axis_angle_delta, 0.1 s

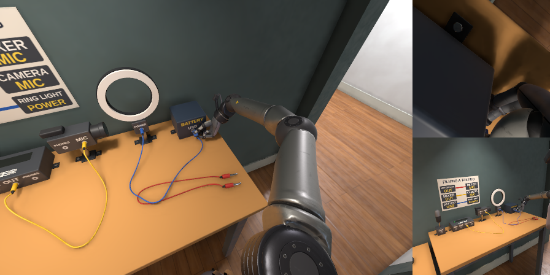R 544 -360 36, 47 86 -21, -18 -14 -97, 2, tips 7 33 103, 20 45 104, 6 49 106, -9 36 47. Base. Head -40 46. Camera 111 -54 549, 53 -45 -72, -64 -77 0

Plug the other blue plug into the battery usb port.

position: 0.3 0.0 0.0; rotation: 0.29 -0.31 -0.91 0.2; gripper: 0.0; thumb: 0.9 3.1 -1.6; index: -0.3 -1.2 -0.5; middle: -0.2 -2.1 -1.2; ring: 0.0 0.0 0.0
base: 0.0 0.0 0.0
